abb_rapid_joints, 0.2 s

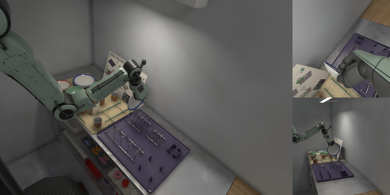R joints 12 16 105 11 -99 76, 646 -25 1086, 25 68 -69, 33 -73 -60, 0, tips 19 47 147, 31 66 149, 8 66 148, -13 52 67. Torso joints 832. Base. Camera 60 -622 1729, 59 51 -63, 74 -65 16
MoveAbsJ [11.6,15.9,105.3,10.5,-99.0,76.3], vmax, fine, tool0;
g_MoveTo 0.0;
Set_thumb [19.3,47.4,147.4];
Set_index [30.7,66.2,149.3];
Set_middle [7.6,66.1,148.1];
Set_ring [-13.5,52.1,67.0];
Set_torso [832.1];
Set_base [0.0,0.0,0.0];

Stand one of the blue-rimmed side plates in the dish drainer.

MoveAbsJ [10.6,15.2,103.8,8.9,-96.6,76.9], vmax, fine, tool0;
Set_thumb [21.1,58.9,142.9];
Set_index [29.1,58.0,146.3];
Set_middle [7.4,62.6,146.6];
